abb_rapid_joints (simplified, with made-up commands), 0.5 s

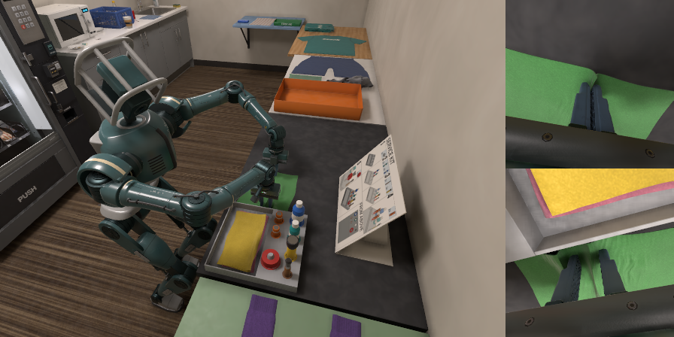R joints 86 6 -95 68 -89 77 -24, 514 43 15, 1 13 -99, -100 6 0, 25. L joints 102 44 -118 87 -75 67 -55, 515 245 14, 0 -10 -99, 100 -4 0, 2. Torso joints 303. Base. Camera 656 -734 863, -19 75 -64, 97 23 -2
T_ROB_R: MoveAbsJ [85.9,5.7,-94.8,68.4,-88.8,77.0,-24.3], v10, fine, tool0;
T_ROB_R: g_MoveTo 24.5;
T_ROB_L: MoveAbsJ [101.8,43.8,-118.3,86.9,-74.9,67.2,-54.9], v10, fine, tool0;
T_ROB_L: g_MoveTo 2.1;
Set_torso [302.5];
Set_base [0.0,0.0,0.0];

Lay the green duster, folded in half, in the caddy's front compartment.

T_ROB_R: MoveAbsJ [85.9,5.0,-94.7,66.2,-88.8,77.2,-25.7], v20, fine, tool0;
T_ROB_R: g_MoveTo 30.9;
T_ROB_L: MoveAbsJ [101.6,43.7,-118.4,86.7,-74.9,67.2,-55.0], v10, fine, tool0;
T_ROB_L: g_MoveTo 0.4;
